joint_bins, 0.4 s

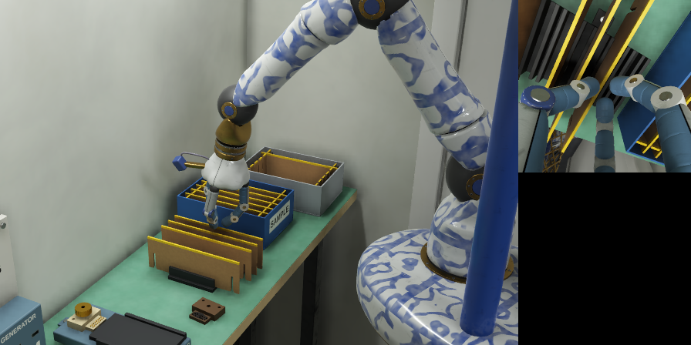R joints -35 29 -8 110 6 32 92, 483 222 92, 16 7 -99, 36 -93 0, 13, tips 0 -14 146, 13 7 147, -13 8 147. Torso joints 518. Base. Camera -520 1029 808, 67 -61 -43, -67 -74 2

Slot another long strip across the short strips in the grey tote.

127 131 128 130 128 123 128 0 128 134 127 122 125 128 133 124 128 128 128 128 128
